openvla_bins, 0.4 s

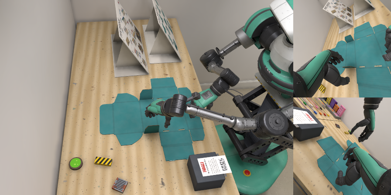R 230 85 1193, -14 70 70, -90 21 -39, 25, tips 16 19 107, 16 74 108, 6 44 75, -10 40 66, -21 39 60. L 59 90 1105, -1 68 73, 55 62 -57, 60, tips 15 -10 124, 21 -84 126, 4 -84 125, -12 -85 121, -27 -87 109. Base. Camera 1001, 2 -68 -73

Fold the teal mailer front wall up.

128 127 128 128 128 128 67 128 128 128 128 128 128 128 128 128 128 128 128 128 128 128 129 127 128 129 128 128 159 128 128 128 128 128 128 128 128 128 128 128 128 128 128 128 95 94 100
